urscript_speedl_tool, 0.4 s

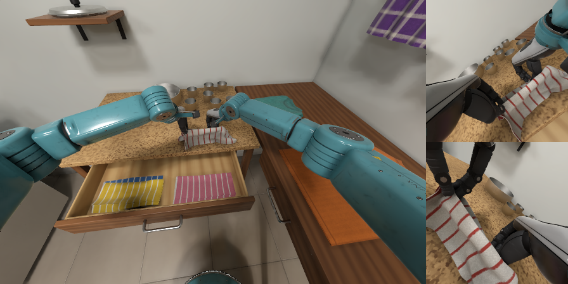R -4 459 507, -11 99 3, -48 -8 87, 5, tips 17 38 124, 21 57 126, 4 58 125. L -110 397 434, 12 99 3, 13 2 -99, 0, tips 17 -43 122, 20 -57 125, 3 -54 123. Base. Head 0 47. Camera 1255, 0 73 68, 100 0 0

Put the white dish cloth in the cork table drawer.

speedl(in_tool([-0.023, 0.033, 0.000, 0.00, 0.00, 0.00]), a=5) # right
rq_move(252) # right
set_thumb([-0.003, 0.002, -0.001]) # right
set_index([0.000, 0.000, 0.000]) # right
set_middle([0.000, 0.000, 0.000]) # right
speedl(in_tool([0.000, 0.019, -0.008, 0.00, -0.04, 0.00]), a=5) # left
rq_move(255) # left
set_thumb([0.000, 0.000, 0.000]) # left
set_index([0.000, 0.000, 0.000]) # left
set_middle([0.000, 0.000, 0.000]) # left
set_base([0.000, 0.000, 0.000])
set_head([0.00, 0.00])
